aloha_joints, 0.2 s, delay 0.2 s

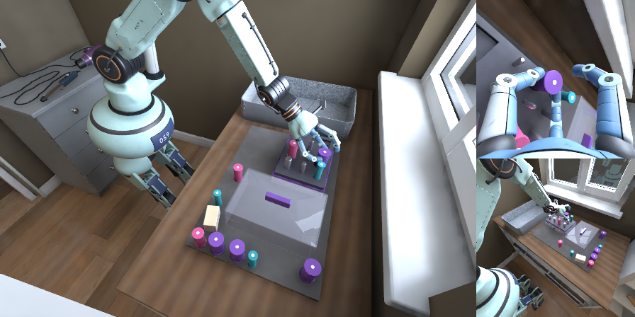R joints -5 37 101 38 -21 37, 679 8 128, 77 -15 -62, 10 -93 35, 47, tips 0 -29 147, 33 19 146, -24 15 147. Torso joints 268. Base. Camera 613 -547 638, -26 62 -74, 93 37 -1
[-0.087, 0.642, 1.768, 0.656, -0.370, 0.652, 0.33, 0.000, -0.029, 0.147, 0.033, 0.019, 0.146, -0.024, 0.015, 0.147, 0.268, 0.000, 0.000, 0.000]

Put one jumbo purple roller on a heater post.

[-0.087, 0.644, 1.767, 0.656, -0.370, 0.653, 0.41, 0.000, -0.037, 0.147, 0.037, 0.021, 0.146, -0.031, 0.020, 0.147, 0.268, 0.000, 0.000, 0.000]
